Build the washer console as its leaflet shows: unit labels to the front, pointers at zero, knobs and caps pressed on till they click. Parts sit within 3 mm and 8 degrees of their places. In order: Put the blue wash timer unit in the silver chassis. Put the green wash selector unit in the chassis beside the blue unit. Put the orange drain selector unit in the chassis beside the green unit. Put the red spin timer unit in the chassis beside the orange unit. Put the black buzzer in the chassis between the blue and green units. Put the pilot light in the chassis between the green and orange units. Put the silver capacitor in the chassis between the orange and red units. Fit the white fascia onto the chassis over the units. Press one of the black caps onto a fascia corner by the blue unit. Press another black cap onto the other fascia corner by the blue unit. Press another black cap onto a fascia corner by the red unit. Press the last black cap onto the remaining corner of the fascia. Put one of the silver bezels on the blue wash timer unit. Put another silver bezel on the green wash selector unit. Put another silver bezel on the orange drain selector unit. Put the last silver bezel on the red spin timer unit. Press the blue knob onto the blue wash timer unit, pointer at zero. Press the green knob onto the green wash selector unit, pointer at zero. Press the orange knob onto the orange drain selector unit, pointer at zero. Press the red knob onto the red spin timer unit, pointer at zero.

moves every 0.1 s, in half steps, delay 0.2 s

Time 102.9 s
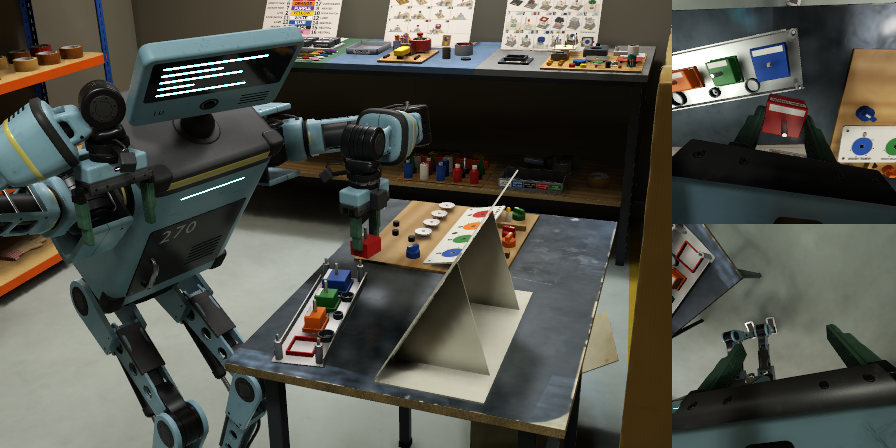C522 R402627568501600500431500428110e336609551 L506667635500600500561500579049e537625705

L452500407498482499500
L452502407498482499500
L450508408498482499500
L449512410498482499500
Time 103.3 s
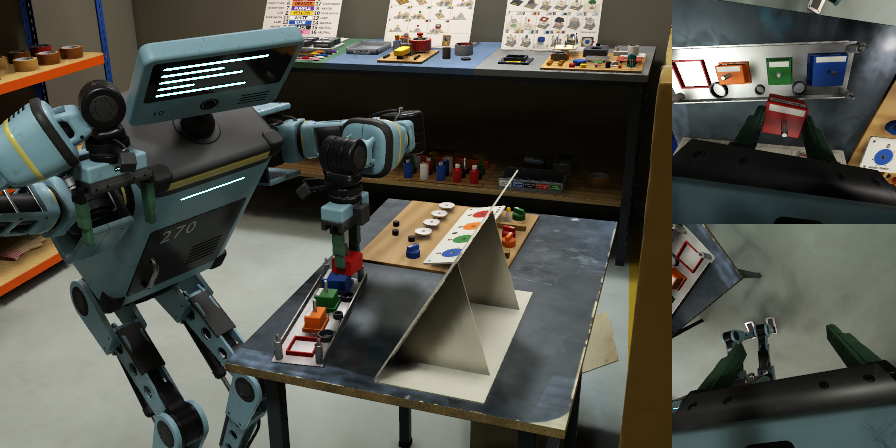C522 R402627568501600500431500428110e336609551 L496667615500600500549500587049e531622683

L449516410498484499500
L448524412500484500500
L450534417500484500500
L460546431498486499500
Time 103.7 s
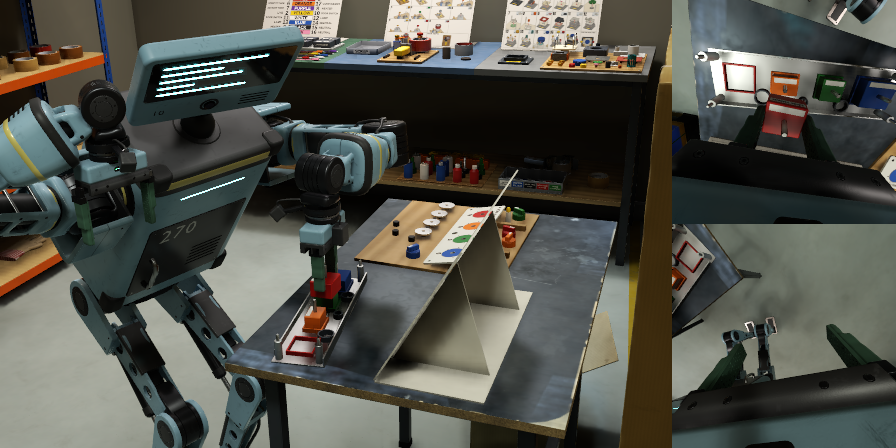C522 R402627568501600500431500428110e336609551 L485670595500600500537500593049e519623663

L470554450498490499500
L485548473498494499500
L495536490
L503518499
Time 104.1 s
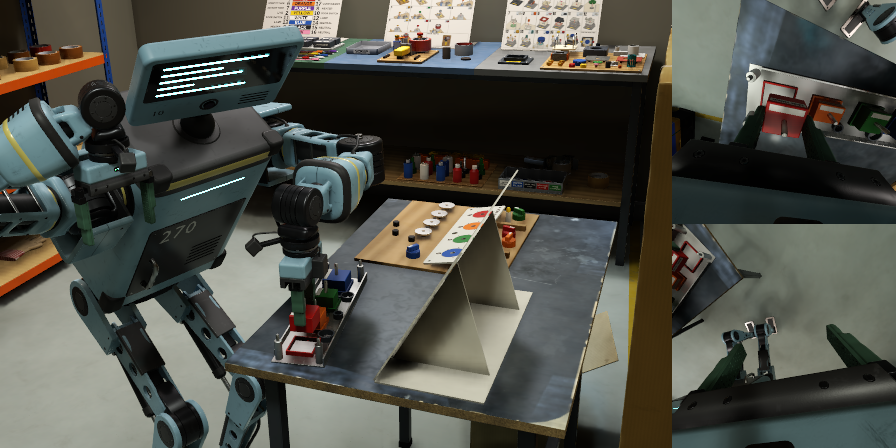C522 R402627568501600500431501428110e336609551 L476679580500600501527499596049e506627650

hold
hold
hold
L500500500
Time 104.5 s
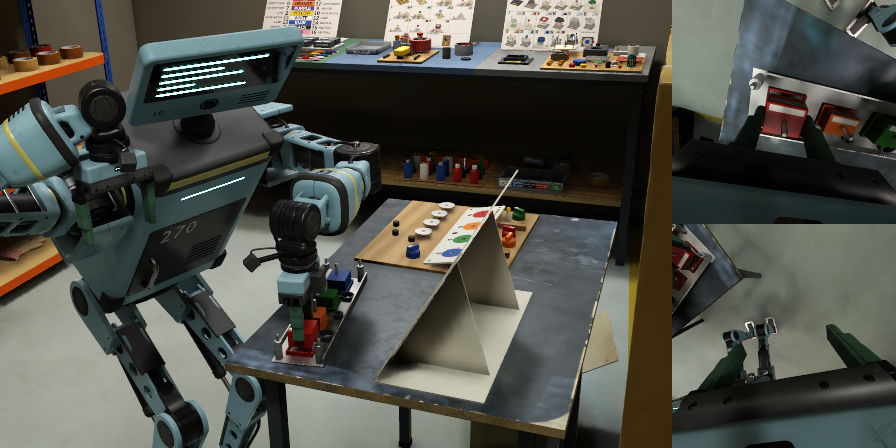C522 R402627568501600500431501428110e336609551 L475684578500600500526500596049e505630649

L498502499
L498506499502500501500
L498508499
L500510500
L500508500
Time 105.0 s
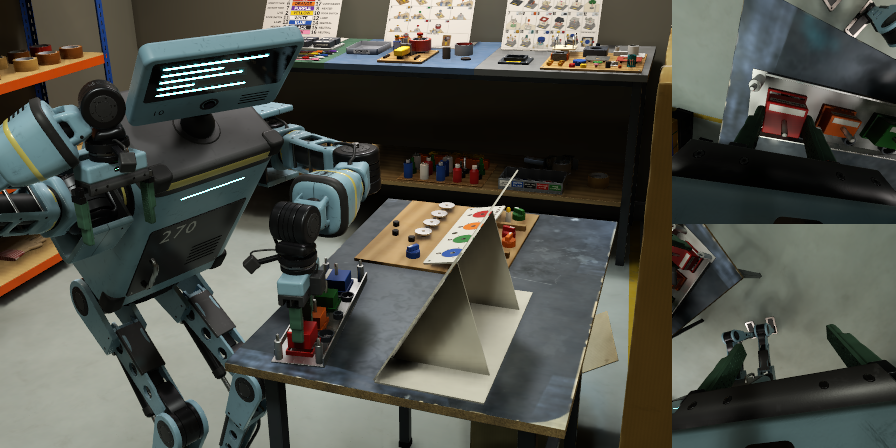C522 R402627568501600500431501428110e336609551 L475685578500600501526499596049e505630649

L499508502
L500508500
L500508500
L500506500
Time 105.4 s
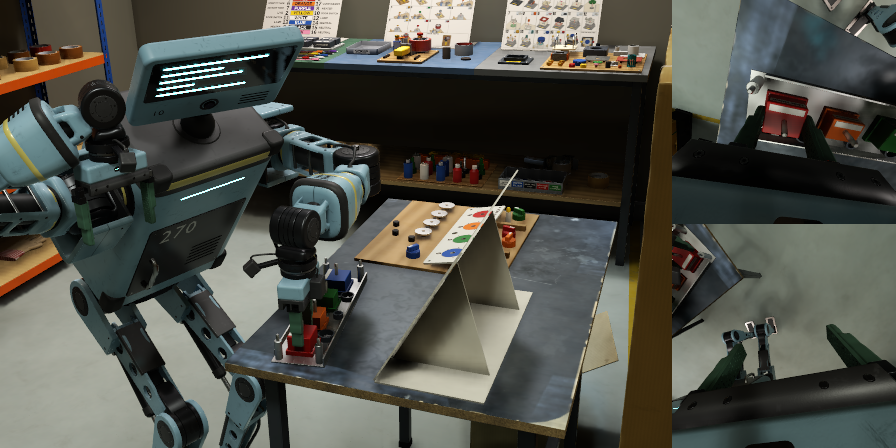C522 R402627568501600500431501428110e336609551 L475687578500600501526499596049e505632649

L500504500
hold
hold
L500502500500500500510
L500502500500500500509
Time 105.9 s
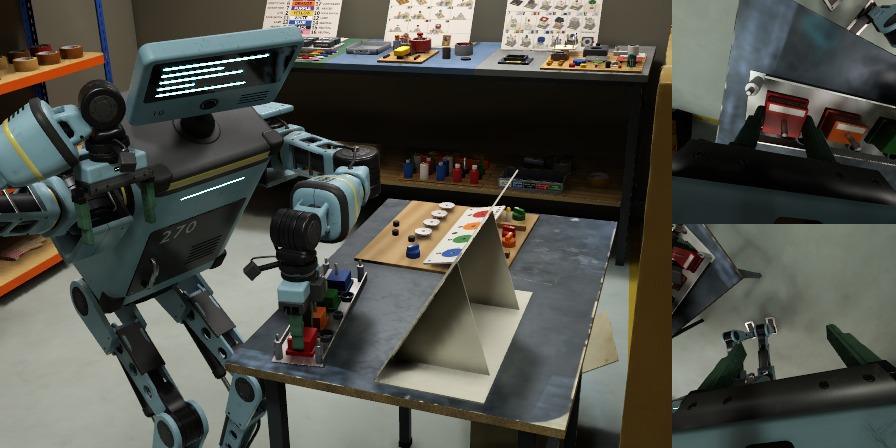C522 R402627568501600500431501428110e336609551 L475688578500600501526500596049e505632649

hold
hold
L500490500
L500472500
L507450509500492500500
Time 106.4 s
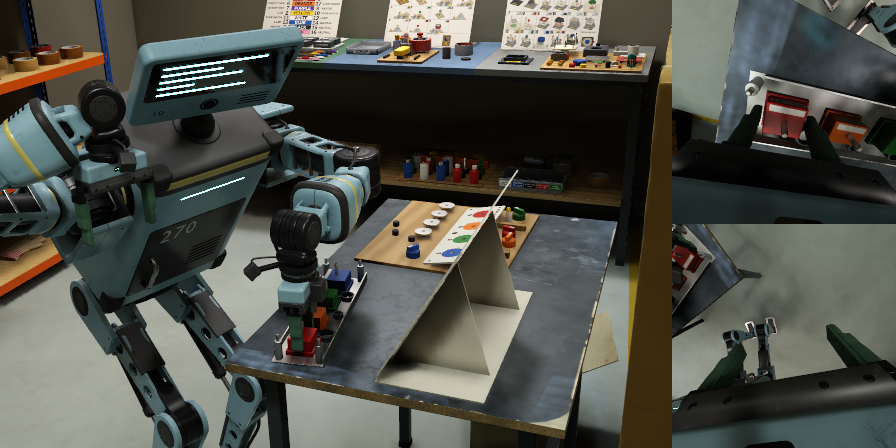C522 R402627568501600500431501428110e336609551 L475688578499600501526500596058e505632649

L520432525500476500500
L539430543500460500500
L552440560500448500500
L558454572500440500470e563470569
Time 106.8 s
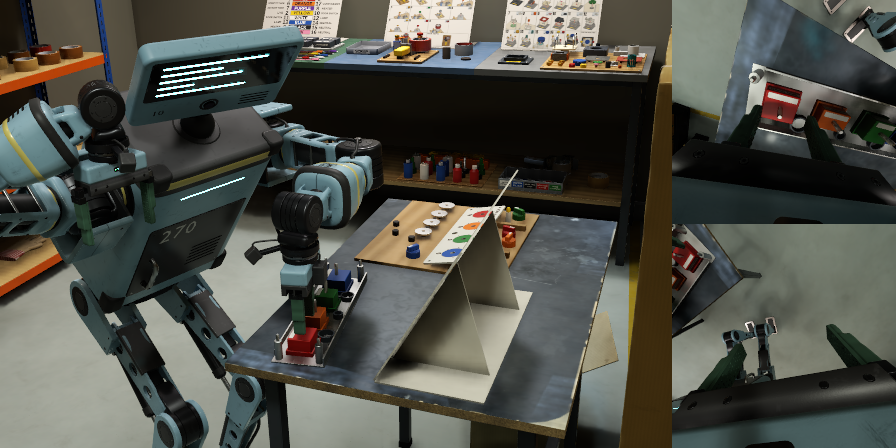C522 R402627568501600500431501428110e336609551 L477678581500600501519500598058e507627651

L561464577500440500500e561474575
L562470579502442501500e557482580
L562474579502444501500e551486579
L564478580502446501500e547486584
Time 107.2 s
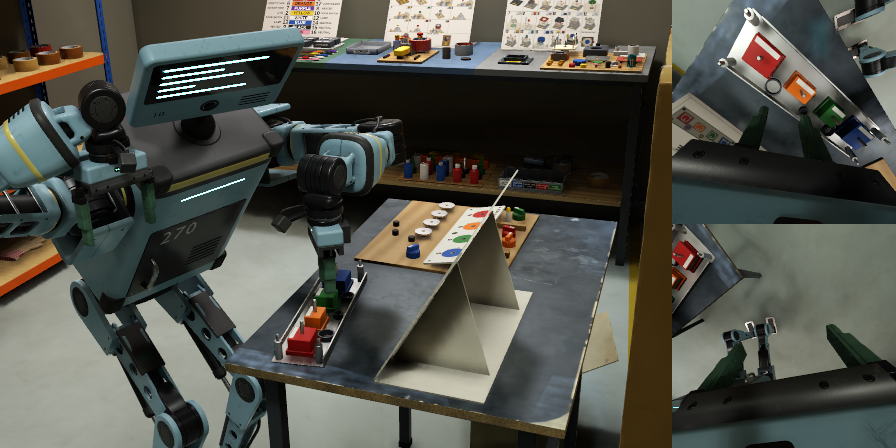C522 R402627568501600500431501428110e337609551 L489668595500600500477500597035e520621665

L566482581502450501500
L566482579500452500500
L569488578500454500500
L572488575502458501500
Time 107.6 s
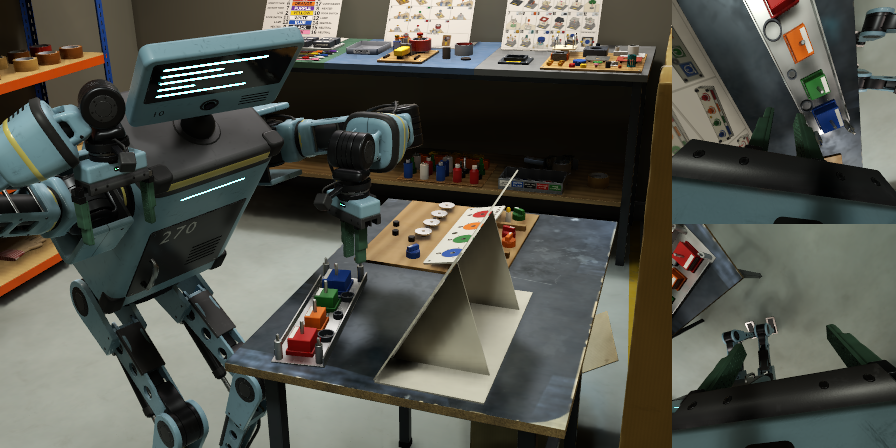C522 R402626568501600500431501428110e336609551 L502662613499600500440500580028e531618684

L573490573502462501500
L577492568500466500500
L583494564501470498500
L587498557503472499500e504504562
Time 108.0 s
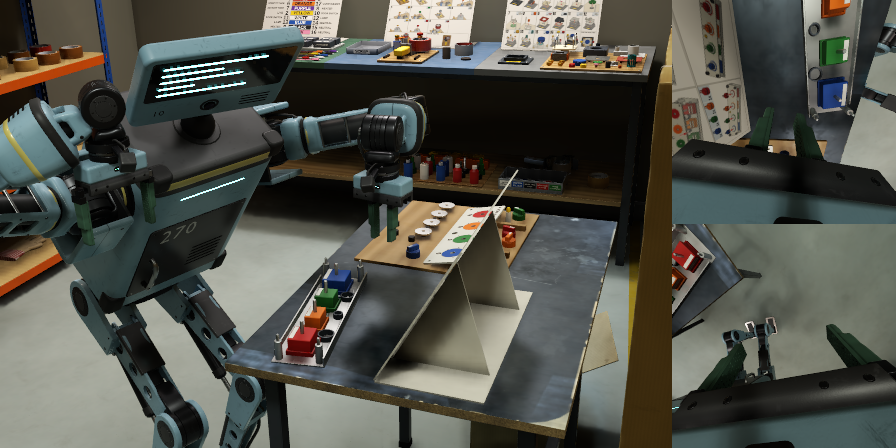C522 R402627568501600500431501428110e336609551 L518660629499600499418500557028e536618703

L590500551502476501500e501500554
L595504543500480500500
L596508535501484498500
L599514527501488498500
